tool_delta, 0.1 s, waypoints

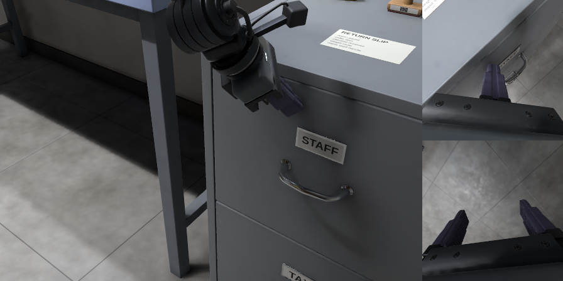R -248 276 145, 4 100 4, 30 2 -95, 94. L 111 351 569, 61 75 26, 3 30 -95, 0. Camera 640, -1 59 81, 100 2 0

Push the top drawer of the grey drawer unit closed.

R500500500 L501499501500499500501
